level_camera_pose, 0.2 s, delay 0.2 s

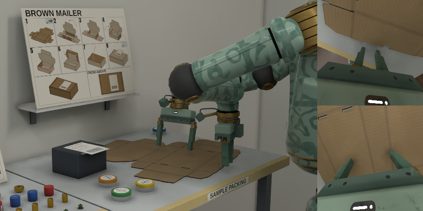R 55 450 1658, -12 97 -22, -89 -1 46, 105. L 211 452 1487, 2 100 -1, 41 1 91, 30. Base. Camera 1280, 0 19 98, 100 -1 0
R514613664488597478411499546105 L553613622502600499541501591030 B500500500

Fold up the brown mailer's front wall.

R514614664487597478411499546105 L553614622502600499541500591030
